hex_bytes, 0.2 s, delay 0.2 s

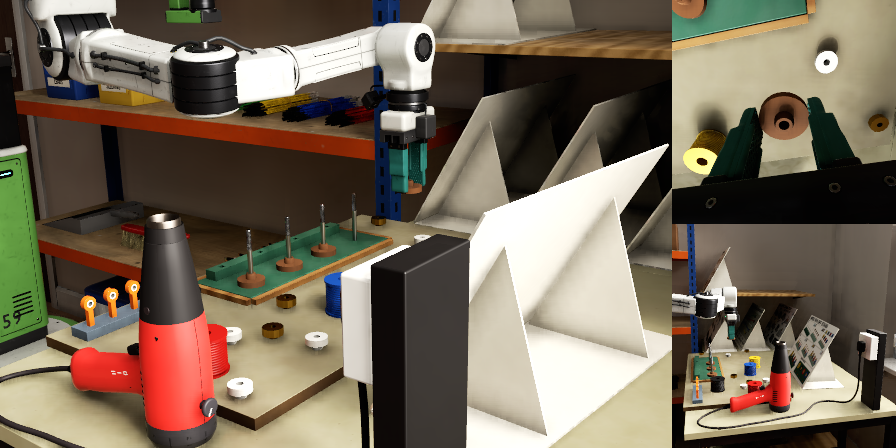R 113 334 1391, 1 100 -1, 62 0 79, 43. Base. Camera 484, -1 28 96, 100 3 0

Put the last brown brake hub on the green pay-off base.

9FF7F7823800800800A56800800800
